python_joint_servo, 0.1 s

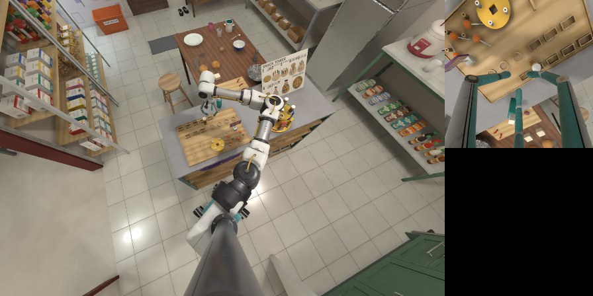R joints 82 77 -79 108 89 -94 30, 497 -480 146, 0 0 -100, 100 1 0, 43, tips 0 -28 200, 24 14 200, -24 14 199. Torso joints 402. Base. Head -50 68. Camera 25 -55 1042, 24 -28 -93, -76 -65 0
arm.servo_j([1.435, 1.347, -1.370, 1.889, 1.552, -1.636, 0.527])
arm.gripper.move(0.043)
arm.move_thumb(0.000, -0.028, 0.200)
arm.move_index(0.024, 0.014, 0.200)
arm.move_middle(-0.024, 0.014, 0.199)
torso.move(0.402)
base.move(0.000, 0.000, 0.000)
head.move(-0.865, 1.186)

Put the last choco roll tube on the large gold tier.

arm.servo_j([1.404, 1.236, -1.386, 1.841, 1.509, -1.603, 0.577])
arm.gripper.move(0.044)
arm.move_middle(-0.024, 0.014, 0.200)
head.move(-0.864, 1.186)
